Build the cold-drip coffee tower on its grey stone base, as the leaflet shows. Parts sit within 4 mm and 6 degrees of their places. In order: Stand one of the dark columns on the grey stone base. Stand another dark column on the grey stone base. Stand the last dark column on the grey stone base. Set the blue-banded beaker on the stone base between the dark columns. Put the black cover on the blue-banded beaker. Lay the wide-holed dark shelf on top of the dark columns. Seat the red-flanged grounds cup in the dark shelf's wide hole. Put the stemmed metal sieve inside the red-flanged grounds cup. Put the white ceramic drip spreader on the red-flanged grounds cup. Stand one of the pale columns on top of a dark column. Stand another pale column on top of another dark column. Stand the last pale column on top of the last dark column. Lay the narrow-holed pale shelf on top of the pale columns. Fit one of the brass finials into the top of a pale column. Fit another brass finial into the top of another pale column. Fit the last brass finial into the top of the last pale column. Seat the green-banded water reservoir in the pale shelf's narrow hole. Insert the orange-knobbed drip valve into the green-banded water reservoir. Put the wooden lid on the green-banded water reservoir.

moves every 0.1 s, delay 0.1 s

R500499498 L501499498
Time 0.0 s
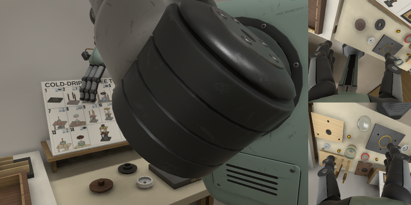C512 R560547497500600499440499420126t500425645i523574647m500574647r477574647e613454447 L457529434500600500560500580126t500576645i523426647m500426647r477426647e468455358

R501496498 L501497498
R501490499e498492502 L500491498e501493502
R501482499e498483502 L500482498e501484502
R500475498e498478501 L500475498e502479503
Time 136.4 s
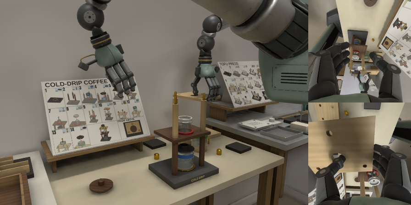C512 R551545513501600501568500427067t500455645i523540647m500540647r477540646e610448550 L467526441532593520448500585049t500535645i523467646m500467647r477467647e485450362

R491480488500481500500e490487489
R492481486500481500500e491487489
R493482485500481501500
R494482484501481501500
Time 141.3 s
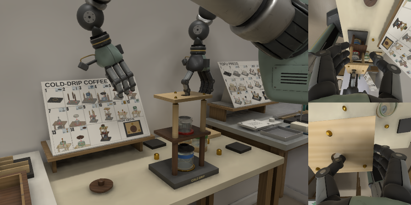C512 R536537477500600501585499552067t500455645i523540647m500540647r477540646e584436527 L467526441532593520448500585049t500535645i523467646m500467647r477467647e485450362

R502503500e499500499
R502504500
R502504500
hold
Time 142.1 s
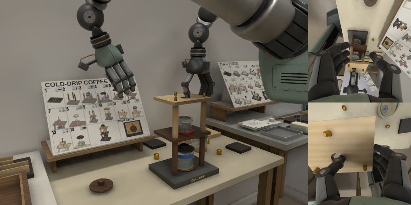C512 R536539477500600501585500552067t500455645i523540647m500540647r477540646e583436527 L467526441532593520448500585049t500535645i523467646m500467647r477467647e485450362

R502499500
hold
Rt500512499i500494500m500493500r500494500
Rt500501500i500499500m500499500r500499500
Rt500499500i500501500m500501500r500501500
hold
Rt500499500i500501500m500501500r500501500
Ri500501500m500501500r500501500
R502495500t500496500i500505500m500505500r500505500
R502487500t500494500i500507500m500507500r500507500
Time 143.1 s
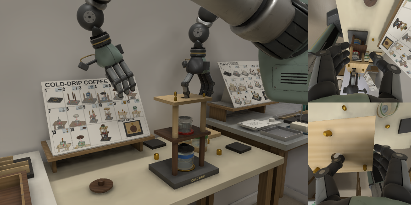C512 R536539477500600501585500552072t500452645i523542647m500542647r477542646e583436527 L467526441532593520448500585049t500535645i523467646m500467647r477467647e485450362

R502483501t500496500
R501482500t500499500
R501487500
R501493500
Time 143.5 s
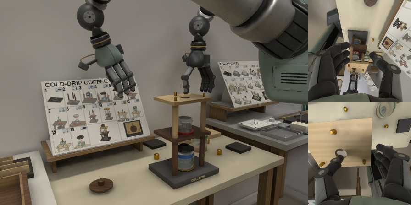C512 R536532477499600501585500552082t500449645i523548647m500548647r477548646e587432526 L467526441532593520448500585049t500535645i523467646m500467647r477467647e485450362

hold
hold
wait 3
R503500500
hold
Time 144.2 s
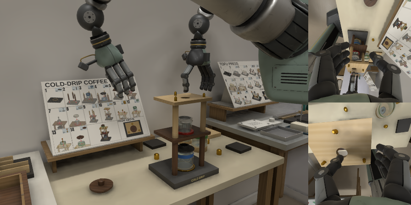C512 R536531477499600501585500552082t500449645i523548647m500548647r477549646e587432526 L467526441532593520448500585049t500535645i523467646m500467647r477467647e485450362

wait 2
Rt500499500i500503500m500502500r500503500
Rt500493502i500517499m500508501r500512500
Rt500487502i500532496m500516501r500534495
Rt500480500i500543487m500521500r500542489
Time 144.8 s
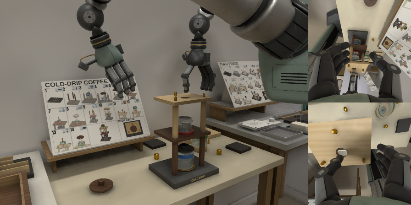C512 R536532477500600501585500552091t500445646i523559647m500554647r477557647e587432526 L467526441532593520448500585049t500535645i523467646m500467647r477467647e485450362

Rt500482499i500537483m500517499r500534487
Rt500487498i500521487r500518490
Ri500509493r500511491
Rt500498499
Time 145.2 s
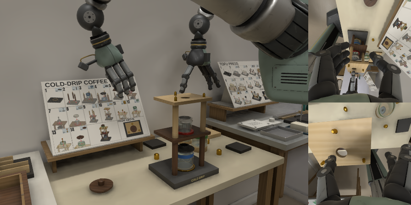C512 R536532477500600501585500552126t500427646i523599632m500573647r477596635e587432526 L467526441532593520448500585049t500535645i523467646m500467647r477467647e485450362

hold
R500495505500501500500t500503500m500496500
R497487515500503500500t500506500m500493500
R493479527500505500500t500509500m500491500
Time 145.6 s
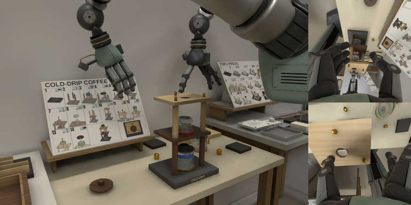C512 R536531477500600501586500552126t500426645i523603629m500573647r477602629e587432527 L467526441532593520448500585049t500535645i523467646m500467647r477467647e485450362

R490472536500507500500t500510500m500490500
R489468540500508500500t500509500m500490500
R488466542500508500500t500508499m500490499e517489500
R487467542500508500500t500507499m500490499e516483492
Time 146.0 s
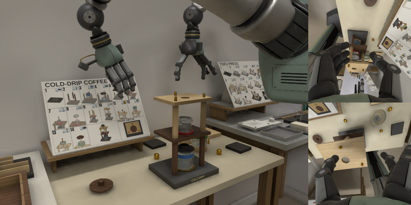C512 R532520492500600501590500543105t500437646i523603629m500560647r477602629e595429529 L467526441532593520448500585049t500535645i523467646m500467647r477467647e485450362

R487467542500508500500t500506500m500489500e513481487
R488466542501508500500t500507500m500489500e507485487
R488467544501509500500t500508500m500489500e500490487
R493476544500511500500t500509500m500489500
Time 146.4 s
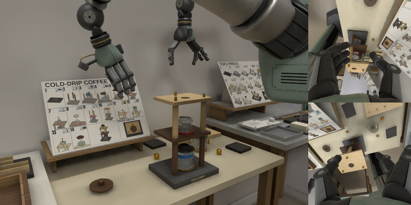C512 R526505511500600501595500532085t500444645i523603629m500547647r477602629e601422525 L467526441532593520448500585049t500535645i523467646m500467647r477467647e485450362

R500489545500513500500t500509500m500489500
R511508536501513500500t500509500m500488500
R522530518501510500500t500509500m500489500
R529543503501507500500t500508500m500495500
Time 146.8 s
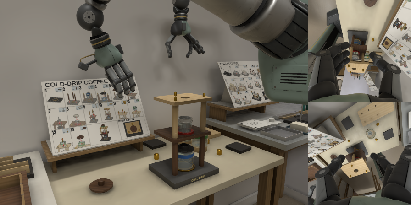C512 R527503529501600501599499512059t500455645i523603629m500532647r477602629e605424530 L467526441532593520448500585049t500535645i523467646m500467647r477467647e485450362

R530546494500506501500t500509500m500496500
R529547490500505501500t500510500m500498500e513520524
R527547489500504500500t500511500e508523522
R528548488500505499500t500505499m500492498r500499501e505526522
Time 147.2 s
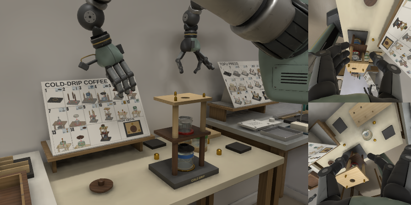C512 R538520527500600501600500505046t500463645i523603629m500527647r477602629e611430539 L468526441532593520448500585049t500535645i523467646m500467647r477467647e485450362

R528547489500505500500m500499500r500501500
R528547489500504500500t500503500m500502501
R529547489500504500500t500503500m500504501
R528547489500505500500
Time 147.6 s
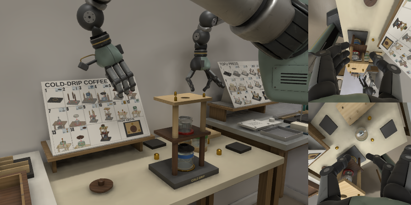C512 R549541522501600501600499498038t500469645i523603629m500524646r477603628e614441547 L467526441532593520448500585049t500535645i523467646m500467647r477467647e485450362

R527546490500505500500
R527546490499504500500e499536516
R528548489499504500500e499543517
R526548490500505500500e498546515
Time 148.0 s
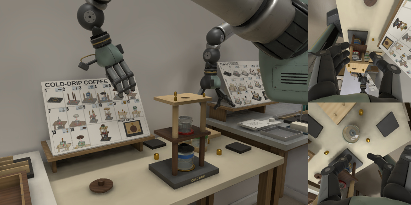C512 R561562517501600501600499491038t500471645i523603629m500527647r477603629e614454554 L467526441532593520448500585049t500535645i523467646m500467647r477467647e485450362

R523550492500505501500e497547510
R517550493500503501500e498550508
R512551495e496548505
R508545497500501500500e496538502
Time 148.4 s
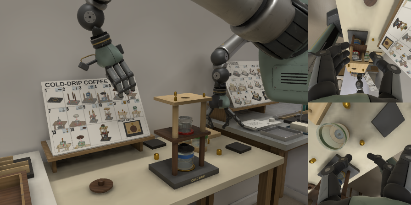C512 R570587513501600500599499485038t500472645i523603629m500527647r477603629e613479560 L468526441532593520448500585049t500535645i523467646m500467647r477467647e485450362

R505536498e494526500
R502523499
hold
hold
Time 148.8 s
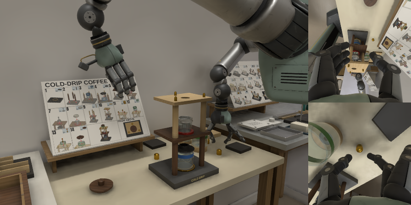C512 R572600512501600500599499485038t500472645i523603629m500527647r477603629e611487559 L467526441532593520448500585049t500535645i523467646m500467647r477467647e485450362

hold
hold
hold
R500499499
R499499499
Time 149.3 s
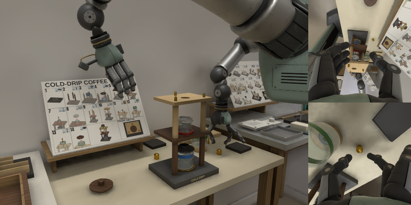C512 R572600512501600500599499485038t500472645i523603629m500527647r477603629e611487559 L467526441532593520448500585049t500535645i523467646m500467647r477467647e485450362

hold
hold
hold
R502507500
R502515500501499500500t500502500m500498500
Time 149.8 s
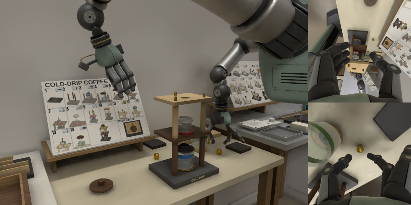C512 R571600512500600500599500485038t500472645i523603629m500527647r477603629e611488559 L467526441532593520448500585049t500535645i523467646m500467647r477467647e485450362

R502520500m500497500r500499501e500519500
R501520499t500505499i500498501m500492498r500498502e504522501
R501517500t500502500i500500499m500498500r500499500e504519500
R501513500t500505500i500501499m500496500e501511500
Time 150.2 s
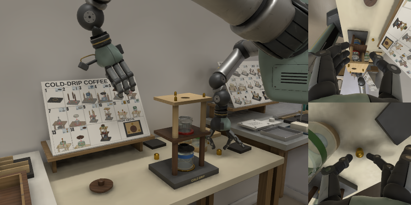C512 R572608512501600501599499486032t500474645i523602630m500523646r477602629e611494559 L467526441532593520448500585049t500535645i523467646m500467647r477467647e485450362

R501507499t500507501m500494501r500501499e499504500
Rt500510500m500491500
Rt500501500m500498500
R501499500t500503498i500497503m500494497r500501499
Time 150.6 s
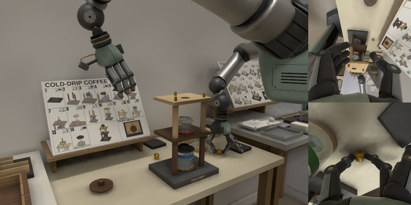C512 R572612512501600501599499486021t500480645i523603629m500518647r477600632e611497559 L468526441532593520448500585049t500535645i523467646m500467647r477467647e485450362

Rt500505497i500494505m500489495r500497502
R501497500t500507497i500494505m500488495r500494505
R501488500t500509497i500494505m500488496r500494505
R501476500i500494505r500496503
